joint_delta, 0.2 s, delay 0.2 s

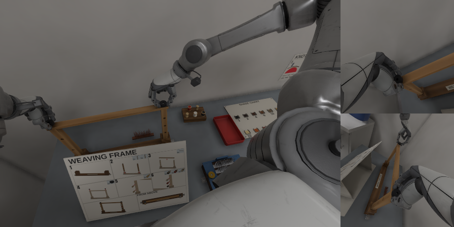R joints 99 91 -120 119 -63 23 149, 488 -262 308, 1 1 -100, 58 81 1, 22, tips 15 31 134, 26 67 135, 6 70 135, -11 46 60. L joints 98 59 -110 123 46 -53 95, 635 128 308, 0 1 -100, -98 18 1, 22, tips 15 -31 134, 25 -68 135, 6 -70 135, -11 -44 65. Torso joints 797. Base. Head -34 49. Camera 119 -46 734, 54 -37 -75, -56 -83 0

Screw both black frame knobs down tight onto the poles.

R500498500498501501499485t496522493i499495499m500490496r500499501 L594509361435687865027485t502480494i498510497m500510497r500498496 B500500500
